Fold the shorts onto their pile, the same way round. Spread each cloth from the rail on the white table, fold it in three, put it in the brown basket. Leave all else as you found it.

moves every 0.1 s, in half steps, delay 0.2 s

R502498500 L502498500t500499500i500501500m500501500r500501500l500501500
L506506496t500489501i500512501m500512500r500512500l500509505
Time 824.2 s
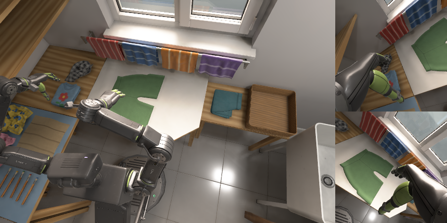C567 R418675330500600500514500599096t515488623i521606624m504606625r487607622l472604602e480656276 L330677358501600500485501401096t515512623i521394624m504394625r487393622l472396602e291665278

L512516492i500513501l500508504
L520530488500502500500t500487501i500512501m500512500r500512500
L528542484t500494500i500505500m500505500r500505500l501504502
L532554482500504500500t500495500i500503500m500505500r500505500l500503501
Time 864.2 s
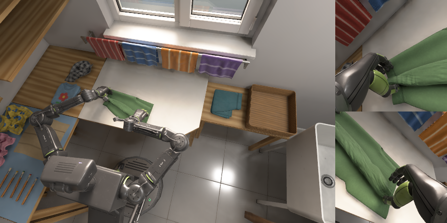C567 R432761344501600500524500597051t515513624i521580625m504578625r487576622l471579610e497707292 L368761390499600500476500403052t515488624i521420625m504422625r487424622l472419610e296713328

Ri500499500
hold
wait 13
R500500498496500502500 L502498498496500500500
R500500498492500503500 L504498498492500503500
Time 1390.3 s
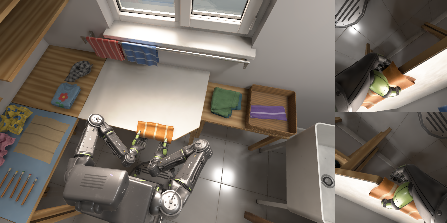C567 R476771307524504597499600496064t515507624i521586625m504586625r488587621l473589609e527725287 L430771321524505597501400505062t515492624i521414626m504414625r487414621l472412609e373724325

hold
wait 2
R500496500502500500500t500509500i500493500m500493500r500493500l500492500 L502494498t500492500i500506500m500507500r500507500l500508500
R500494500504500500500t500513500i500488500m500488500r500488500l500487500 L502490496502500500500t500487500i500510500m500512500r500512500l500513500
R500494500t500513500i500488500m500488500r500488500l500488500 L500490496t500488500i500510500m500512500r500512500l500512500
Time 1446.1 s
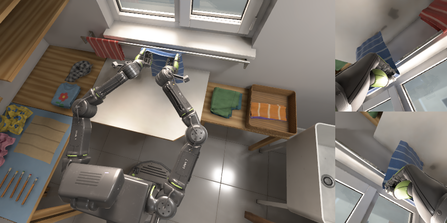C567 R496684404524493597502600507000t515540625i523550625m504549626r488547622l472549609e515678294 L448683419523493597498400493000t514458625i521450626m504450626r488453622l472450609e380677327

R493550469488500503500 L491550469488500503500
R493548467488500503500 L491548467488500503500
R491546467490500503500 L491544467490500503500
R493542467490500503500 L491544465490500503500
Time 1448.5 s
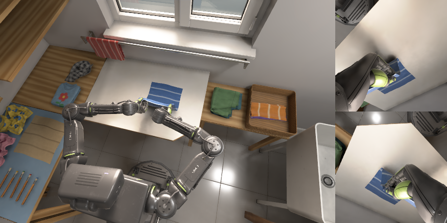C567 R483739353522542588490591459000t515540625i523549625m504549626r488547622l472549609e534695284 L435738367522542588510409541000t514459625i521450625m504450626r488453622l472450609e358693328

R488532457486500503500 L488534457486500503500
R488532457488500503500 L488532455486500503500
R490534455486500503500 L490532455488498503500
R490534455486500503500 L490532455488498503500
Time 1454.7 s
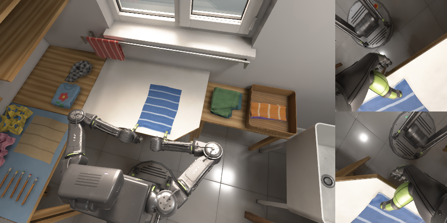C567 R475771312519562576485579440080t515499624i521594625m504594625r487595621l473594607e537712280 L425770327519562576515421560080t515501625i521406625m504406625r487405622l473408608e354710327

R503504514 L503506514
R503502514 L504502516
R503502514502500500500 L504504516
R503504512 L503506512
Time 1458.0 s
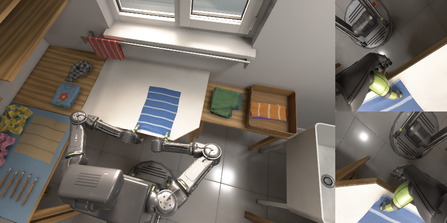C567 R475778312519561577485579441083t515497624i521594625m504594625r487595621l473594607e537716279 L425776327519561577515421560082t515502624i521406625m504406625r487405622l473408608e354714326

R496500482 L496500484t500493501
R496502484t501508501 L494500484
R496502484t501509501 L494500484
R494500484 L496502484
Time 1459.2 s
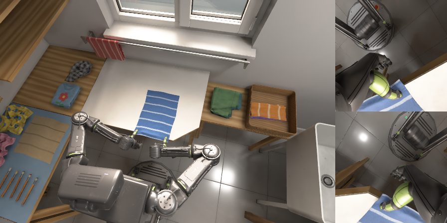C567 R473777305519560577485580441081t515498624i521594625m504594625r487595621l473594607e536717279 L423776319519561577515421559080t515501624i521406625m504406625r487405622l473407608e355715326

R500496498496498498500t500504501i500490500m500495500r500494500l500495502 L500494500t501497500i500505500m500505500r500510500l500506501
R498484502t500502500 L500484504t500499500
R499476506498498500500i500495500m500495500r500494500l500495501 L503478506i500505500m500505500r500504500l499504501
R501476506502500500500t500499500i500498500m500495500r500495500l500496500 L502476504504498498500i500505500m500505500r500502500l499499499
R500482502508500499500i500499500m500495500 L500480502510498497500t500501500i500505500m500505500
R498486500514500497500t500506501i500497500m500499500r500495500l499497500 L500484502514500497500t500493501i500502500m500501500r500504500l499498499
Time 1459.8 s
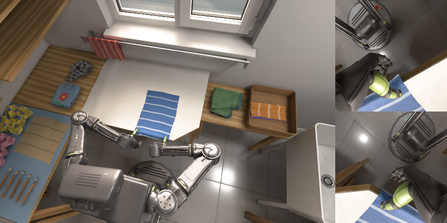C567 R473774306519562576486579440072t515500624i521586625m504589625r487588621l473588609e536715280 L423773320519561577515421560074t515500624i521411625m504411625r487413622l474416611e355713326

R500488500520500494500t500505500i500499500m500498500r500499500l500501500 L500488502520500494500t500494500i500502500m500502500r500501500l499497498
R500494500524500494500t500502500i500499500m500499500l500501500 L500492500524500494500
R500498498526500494500t500509500i500494500m500495500 L500496498526500494500t500497500l499496498
R500498496529500493500t500504500i500501500m500499500 L500498496527500493500i500502500l499496498
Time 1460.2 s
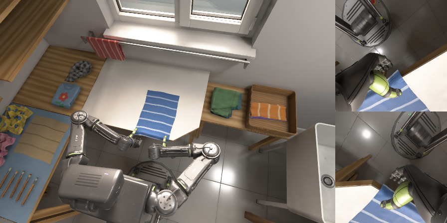C567 R473771306520552583488586450066t515504625i521584625m504586625r487584621l472586609e535716281 L423770321520551584512414550065t515495625i521415625m504414625r487416622l474417611e356714327

R500498496529498493500i500502500 L500500498529500493500t501490500i500506500m500503500
R500500498529498493500t500501499 L500500498529500493500t500498500i500499500m500501500
R498500498529500493500i500501500 L500498498527500493500t500493500i500502500m500502500
R498500498527500493500t500501500 L500498498526500494500t500503500i500497500m500499500
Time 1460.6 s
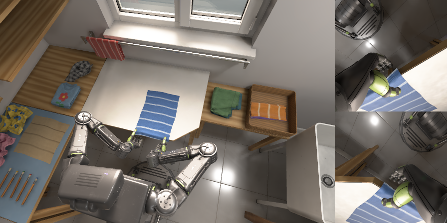C567 R474770307522532592493595469060t515508625i521584626m504584625r487585621l473587609e532721282 L423769322522531592507405530056t515489625i521419625m504417625r487415622l473417611e360718327

R500500500524500494500 L500500498524500494500
R500500500520500494500 L500500498522500494500
R500500498516500496500 L500500500516500496500i500499500m500499500
R500500498512500497500 L500500500510500497500
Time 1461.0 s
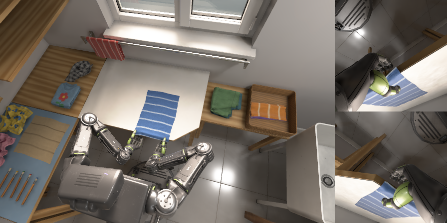C567 R474770307523512597498599488060t515509624i521584626m504584625r487585621l473587609e528725283 L423769322523511597502401511058t515490625i521417625m504416625r487415622l473417611e365722326

L500498498506500499500
L500498498
hold
hold
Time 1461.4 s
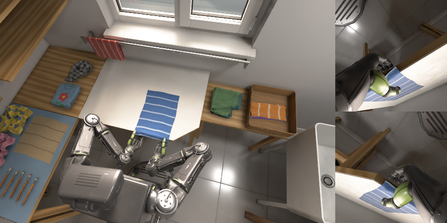C567 R474770307523505597499600495060t515509625i521584626m504584625r487585621l473587609e527726284 L424768322524504597501400504060t515491625i521416625m504416625r487415622l473417611e366723326

R498494500502500500500t500505500i500494500m500494500r500494500l500493500 L498496498502500498500t500495500i500506500m500506500r500506500l499498498
R498490502504500500500t500511500i500488500m500488500r500488500l500487500 L498494498t500489500i500512500m500512500r500512500l499504498
R500492500t500511500i500488500m500488500r500488500l500488500 L498494498t500489500i500512500m500512500r500512500
R500494498t500510500i500495500m500495500r500495500l500495500 L500494498t500489500i500505500m500505500r500505500l499509499
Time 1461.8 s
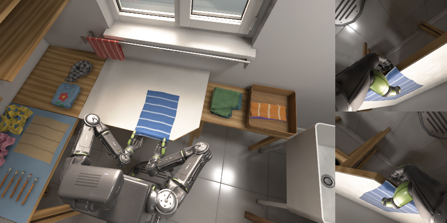C567 R473769308523504597499600496050t515514625i521579626m504579625r487579621l473580609e527726284 L423768322524503597500400503050t515486625i521422625m504421625r487421622l473417610e366723326

Rt500503500i500495500m500496500r500495500l500497500 L500494498t500496500i500504500m500505500r500505500l500505500
R500496498t500503500m500497500l500498500 Lt500497500i500503500m500503500l500506500
R500494500t500502499m500499500 L500496500t500498499m500502500
R500494500t501510498i500494499m500497500 L500494500t500490498i500506499m500503499
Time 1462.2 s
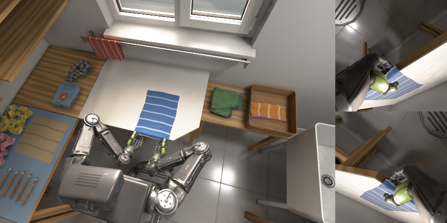C567 R474768308523503597499600497033t515522625i521570626m504571625r487571621l473573609e527726284 L423767322524503597500400503033t515478625i521429625m504430625r487429622l473426609e366723326

R500496498t500501500i500499500m500499500 Lt500499500i500501500m500501500
R500496498i500501500 L500496498i500499500
R500494498 L500494498
R500492498 L500492498m500499500
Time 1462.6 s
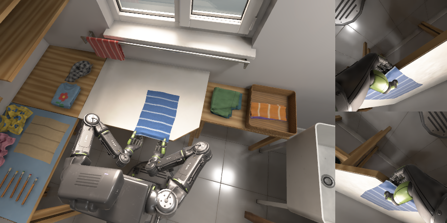C567 R474768308523503597499600497026t515527624i521567625m504569625r487570621l473572609e527725284 L423767322524503597500400503025t515473624i521433625m504431625r487430622l472428609e366723326

R500490498 L498490500
R500488498 L498488500
R498488500 L500488500
R498490500 L500488500i500501500
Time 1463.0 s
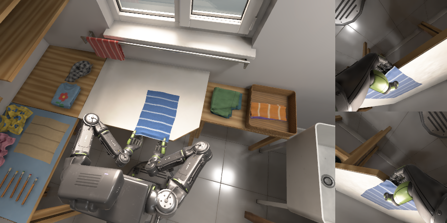C567 R474766308523503597499600497030t515524624i521569625m504569625r487570621l473572609e527725284 L423765322524503597500400503030t515475625i521430625m504430625r487430622l472428609e366722326

hold
R500496498
hold
hold
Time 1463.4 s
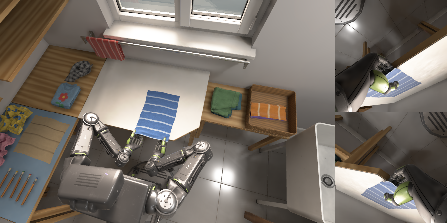C567 R474765308523503597499600497030t515524624i521569625m504569625r487570621l473572609e527724284 L423764323524503597500400503030t515476625i521431625m504430625r487430622l472428609e365721327

Rt500505500i500495500m500495500r500495500l500495500 Lt500494500i500505500m500505500r500506500l500505500
hold
Rt500505500i500495500m500495500r500495500l500495500 Li500505500m500505500r500506500l500505500
Rt500505500i500494500m500495500r500495500l500495500 Lt500495500i500505500m500505500r500506500l500505500
Rt500504500i500495500m500495500r500495500l500495500 Lt500495500i500505500m500505500r500506500l500505500
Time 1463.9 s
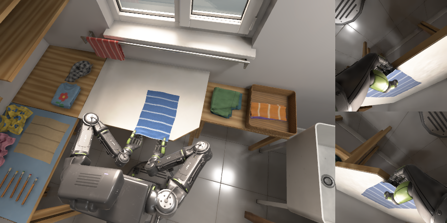C567 R474765308523503597499600497020t515529624i521565625m504564625r487565621l472567609e527724284 L423764322524503597500400503020t515470625i521436625m504435625r487436622l472432609e365721327

Rt500505500i500494500m500495500r500495500l500495500 Lt500495500i500505500m500505500r500506500l500505500
Rt500505500i500494500m500495500r500495500l500495500 Lt500495500i500505500m500505500r500506500l500504500
Rt500505500i500494500m500495500r500495500l500495500 Lt499495500i500505500m500505500r500506500l500505500
Rt500505500i500494500m500495500r500495500l500495500 Lt499495500i500506500m500505500r500506499l500504500
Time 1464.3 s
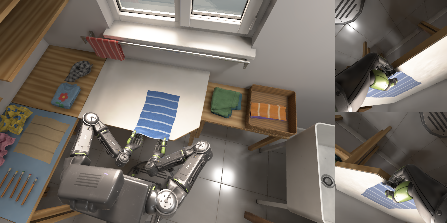C567 R474765308523503597499600497009t515534625i521558626m504558625r487559622l472561609e527724284 L423764322524503597500400503008t516465625i521442626m504441625r487443622l472438609e365721327

Rt500505500i500494500m500495500r500495500l500495500 L500498498t500495500i500506500m500505500r500506499l500505500
Rt500505500i500494499m500495500r500495500l500495500 Lt500494500i500506500m500505500r500506500l500505500
Rt500506500i500494498m500495500r500495500l500495500 Lt500493500i500507499m500506500l500505500
Rt500507499m500495499r500495500l500495500 Lt500493499m500506500l500505500
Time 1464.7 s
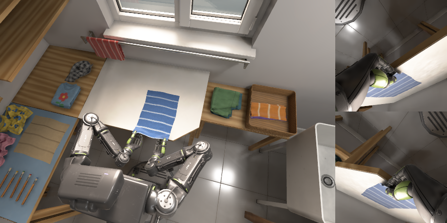C567 R474765308523503597499600497000t515538625i521553626m504553626r487553622l472556609e527724284 L423764322524503597500400503000t515461625i521447626m504446626r487450621l472443609e365721327

Rt500507499m500495499r500496500l501496500 Lt501492497i499507498m500502499l500505500
Rt501513496i499493498m500497498 Lt502480493i498512495m501506497
Rt502522491i498488496m500495497 Lt503470488i498517493m501508495
Rt503529486i498483493m501492495l500499500 L500498498t504467486i498518492m501509495
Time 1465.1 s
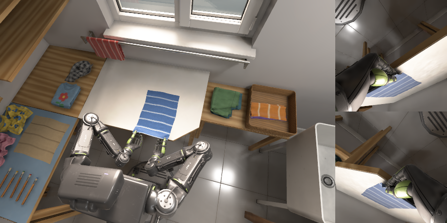C567 R474765308523503597499600497000t515540626i522551626m504550626r487547622l473550609e527724284 L423764322524503597500400503000t514460626i521449626m504450626r487453622l472450609e366721327

Rm501492496
hold
hold
hold
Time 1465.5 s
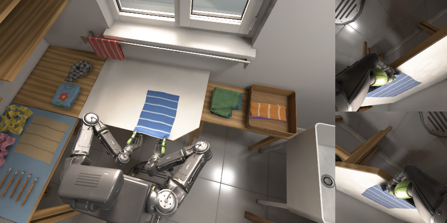C567 R474765308523503597499600497000t512543624i518549625m504550626r487547622l472549609e527724284 L423764322524503597500400503000t514458625i521449626m504449626r487453622l472451609e366721327

R500498500 L500498500t504470487
R500498502 L500498502
R502498504 L500498504
R502498504 L500498504
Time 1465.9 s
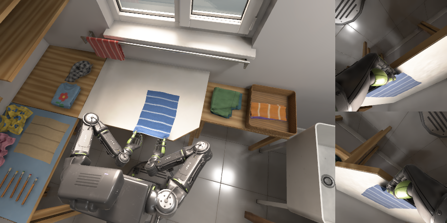C567 R474765308523503597500600497000t512543624i518550625m504550626r487547622l472549609e527724284 L424764323524503597500400503000t514457625i521449626m504449626r487453622l472451609e366721327

R500498504 L500498504
R500498504 L500498502
L500498500
hold
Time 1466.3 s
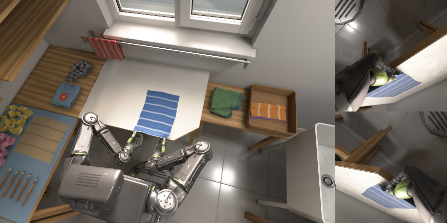C567 R474765309523503597499600497000t512543624i518550625m504550626r487547622l472549609e528723284 L424764324524503597500400503000t514457625i521449626m504449626r487453622l472451609e365720327

hold
R500494502496500502500 L500492504496500502500
R503488508490502503500 L503488508490500503500
R503480512484502504500 L503482512484500504500
R503474514480500506500 L504474516480500506500
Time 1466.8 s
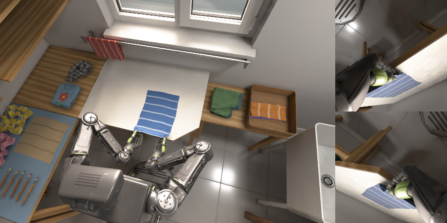C567 R474764310524506597498600494000t512543624i518550625m504550626r487547622l472549609e529722284 L424763325524506597501400506000t514457625i521449626m504449626r487453622l472451609e364718327

R504468516476500506500 L504466518476500506500
R504462516473500507500 L504462518473500507500
R503456514473500509500 L504458516473500509500
R501450512473500509500 L503452512473500509500
